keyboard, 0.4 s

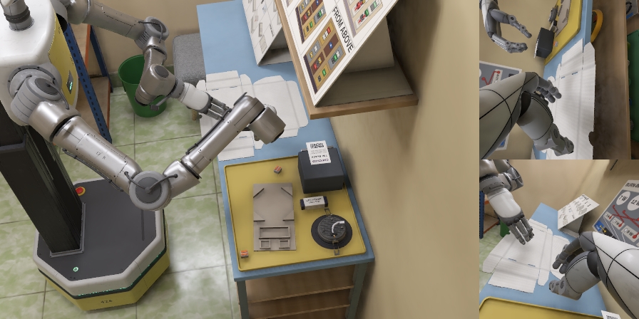R -20 1233 1129, -13 97 19, 11 -17 98, 22, tips 15 32 134, 25 70 135, 6 70 135, -11 70 131. L -176 1326 1314, 37 82 43, -81 7 58, 83, tips 11 -1 134, 25 -101 136, 7 -101 135, -11 -101 132. Base. Camera 2170, -5 77 64, 100 6 0

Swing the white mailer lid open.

R> x1 L> f27 w1
